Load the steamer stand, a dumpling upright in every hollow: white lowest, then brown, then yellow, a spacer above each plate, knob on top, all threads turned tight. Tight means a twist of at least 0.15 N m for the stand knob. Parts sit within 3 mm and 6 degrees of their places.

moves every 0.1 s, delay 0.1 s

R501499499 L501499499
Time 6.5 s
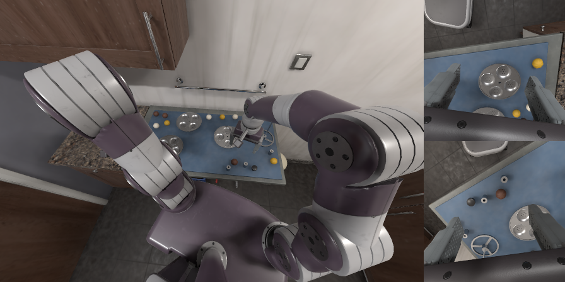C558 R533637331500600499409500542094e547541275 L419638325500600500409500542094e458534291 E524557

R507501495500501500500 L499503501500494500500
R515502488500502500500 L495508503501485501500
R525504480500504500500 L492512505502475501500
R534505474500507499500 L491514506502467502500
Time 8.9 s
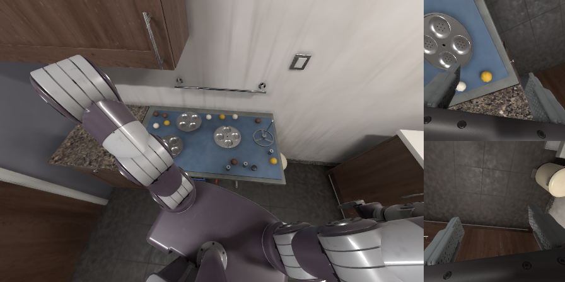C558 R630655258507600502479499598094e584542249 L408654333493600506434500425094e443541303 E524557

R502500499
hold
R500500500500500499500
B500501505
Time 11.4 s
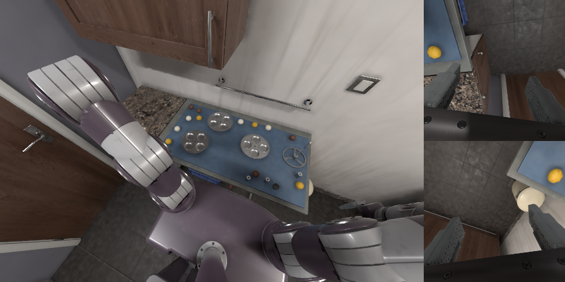C558 R629655264508600503475500597094e584542253 L403654329493600506438500422094e440541300 E521557

E415501
E429500
hold
hold
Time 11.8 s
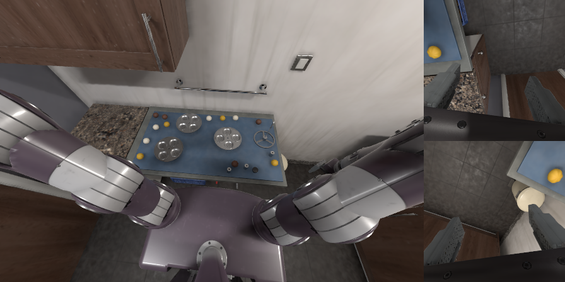C558 R612655305507600505445500583094e573542279 L378654293492600503467500406094e422541278 E502557

hold
hold
hold
hold
hold
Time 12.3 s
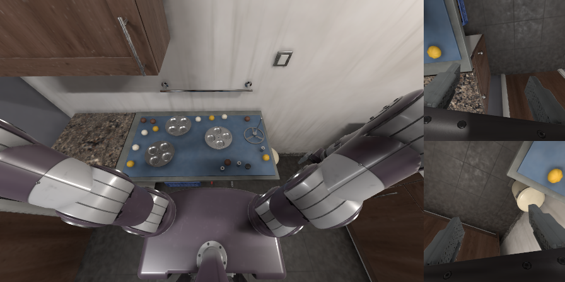C558 R610655310507600505441500581094e572542282 L376654288491600503470500404094e420541274 E500557

L495501511501503503494
L490503525502506507485
L492504539504510509500
L496504550505514510492
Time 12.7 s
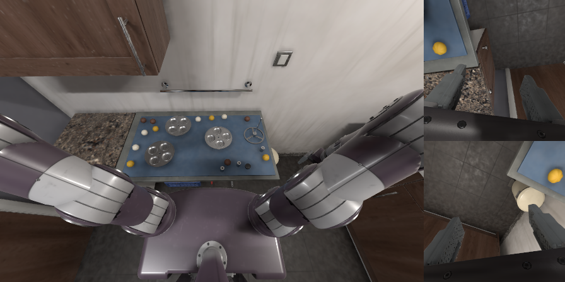C558 R610655310507600505441500581094e572542283 L373656298484598507462500407079e420543279 E500557

L504503556505517509500
L512502560505518507494
L516500562506518507500
L516498562508517508494
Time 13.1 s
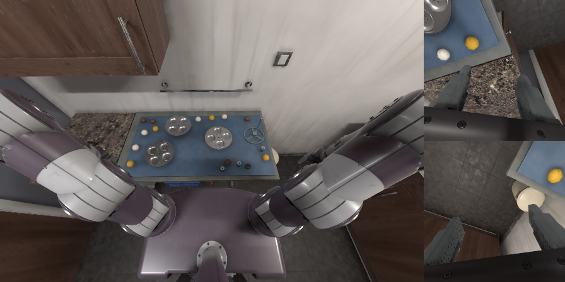C558 R610655310507600505441500581094e572542282 L376657323475595519440500420065e422545288 E500557

L515494563511515511500
L514489565514514513495
L515483566517513514500
L517478565519512514495
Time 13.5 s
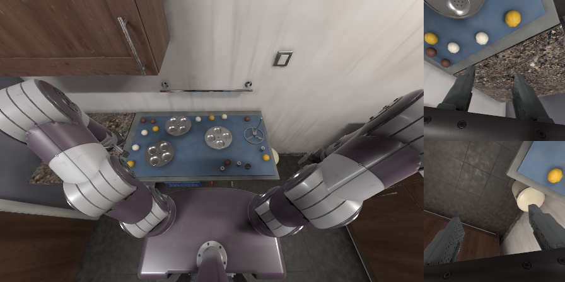C558 R610655310507600505441500581094e572542282 L381653351465584542424501435054e426547297 E500557

L520475562521512513500
L523474559522512512495
L529474555521512511500
L534474551520513509495
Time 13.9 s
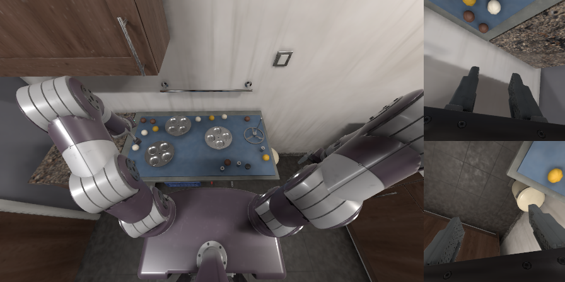C558 R609655310507600505441500581094e571542282 L391643377461560570414503450044e431550303 E500557

L541477547517513507500
L547482542514514505497
L552488537511515503500
L556494532509515502500
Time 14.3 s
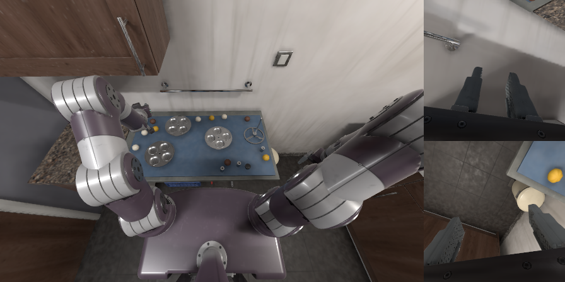C558 R609655310507600505441500581094e571542282 L414635398475539589404504471036e438554310 E500557

L559498527506514501500
L560501523504514500500
L561502519504515500500
L562504516503515500500
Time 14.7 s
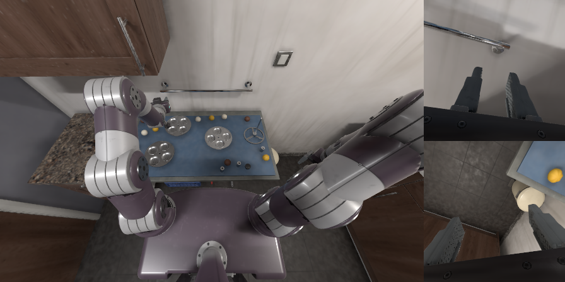C558 R609655310507600505441500581094e571542282 L437636407491534594401505489036e446558316 E500557

L563505513503514500500
L563506510503514500500
L564507507502514500500
L564508505502514500500
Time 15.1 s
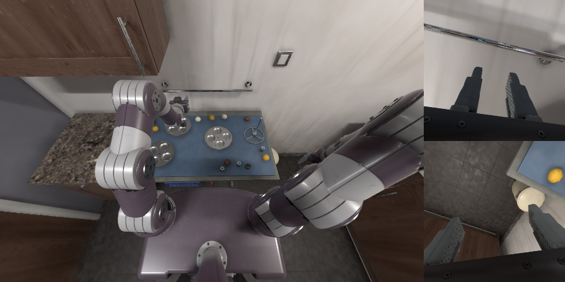C558 R609655310507600505441500581094e571542282 L465639413510531595401504509036e456563321 E500557

L563508502502514499500
L563509499501514499500
L563511496500514500500
L563512493500514501500
